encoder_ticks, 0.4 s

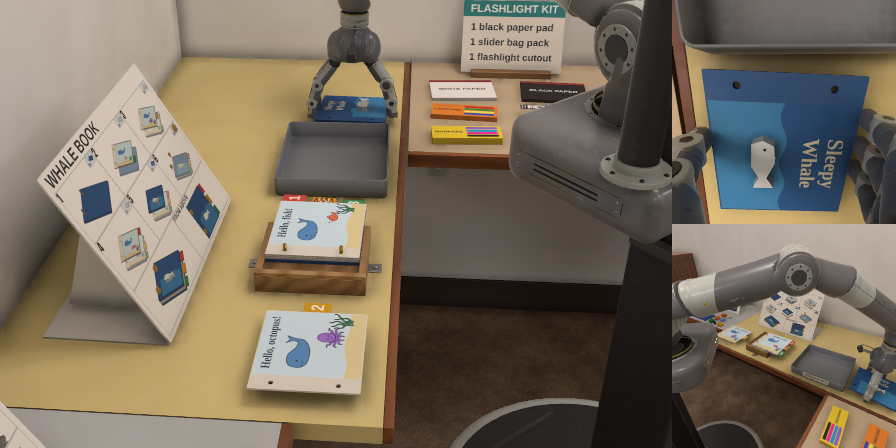R joints 6 68 7 56 -23 71 -68, 765 -11 36, -6 7 -100, 68 73 1, 146, tips 0 -86 176, 30 83 179, 0 83 178, -30 83 178. Torso joints 757. Base. Camera -636 1039 804, 69 -50 -52, -59 -81 -1
2116,2817,2132,2684,1787,2858,1277,146,0,-86,176,30,83,179,0,83,178,-30,83,178,757,0,0,2048

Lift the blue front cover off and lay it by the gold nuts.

2117,2835,2132,2665,1785,2859,1270,131,0,-84,176,30,82,179,0,82,178,-30,82,178,757,0,0,2048
